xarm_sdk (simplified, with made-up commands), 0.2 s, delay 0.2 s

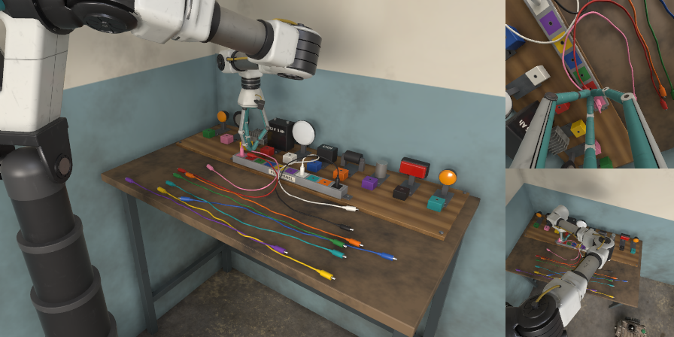R 588 -338 78, 0 0 -100, -1 100 0, 0, tips 0 -4 200, 5 4 200, -5 4 200. Base. Camera -589 -516 608, 88 13 -46, 14 -99 -1
arm.set_servo_cartesian([587.9, -338.0, 78.1, 179.9, 0.0, -179.7])
arm.set_gripper_position(0)
arm.move_thumb(0.0, -3.9, 199.5)
arm.move_index(5.3, 3.9, 199.7)
arm.move_middle(-5.0, 4.0, 199.8)
base.move(0.0, 0.0, 0.0)

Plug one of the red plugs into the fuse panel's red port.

arm.set_servo_cartesian([586.8, -338.4, 65.7, 179.9, 0.0, -179.7])
arm.move_thumb(0.0, 5.1, 196.5)
arm.move_index(-4.7, -2.1, 195.7)
arm.move_middle(5.0, -3.0, 195.8)
base.move(0.0, 0.1, 0.0)
